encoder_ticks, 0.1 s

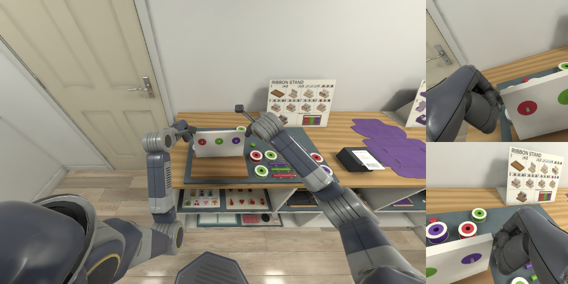R joints 14 62 -60 86 20 -83 81, 618 -11 190, 22 34 -91, 92 -37 8, 0, tips 21 44 80, 17 47 124, 6 43 75, -10 40 66, -22 38 60. L joints -9 22 22 114 3 -76 13, 554 237 183, 42 -24 -87, -87 -38 -32, 0, tips 21 -43 81, 18 -44 123, 6 -44 74, -10 -40 66, -22 -39 60. Torso joints 584. Base. Head 14 45. Camera 113 20 627, 68 17 -71, 25 -97 0
2205,2749,1365,3028,2277,1106,2965,0,21,44,80,17,47,124,6,43,75,-10,40,66,-22,38,60,1942,2298,2297,3350,2086,1180,2197,0,21,-43,81,18,-44,123,6,-44,74,-10,-40,66,-22,-39,60,584,0,0,2048,2210,2563

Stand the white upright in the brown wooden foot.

2208,2745,1348,3053,2283,1102,2982,0,22,44,81,21,30,116,6,43,75,-10,40,66,-22,38,60,1930,2282,2291,3366,2092,1180,2208,0,21,-44,81,18,-39,121,6,-43,74,-10,-40,66,-22,-39,60,585,0,0,2048,2210,2563
